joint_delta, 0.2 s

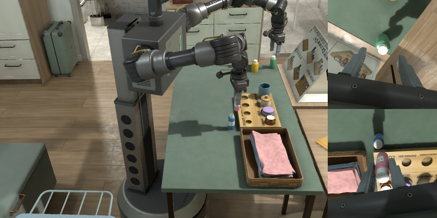R joints 110 5 -106 109 -70 14 -13, 443 -34 157, 0 0 -100, -46 89 0, 26. L joints 110 54 -136 61 -69 24 -48, 530 619 113, 0 0 -100, -57 82 0, 61. Torso joints 727. Base. Camera 696 -1444 1081, -34 76 -56, 93 37 -6

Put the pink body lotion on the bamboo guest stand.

R494491502458490508554498 B500500500
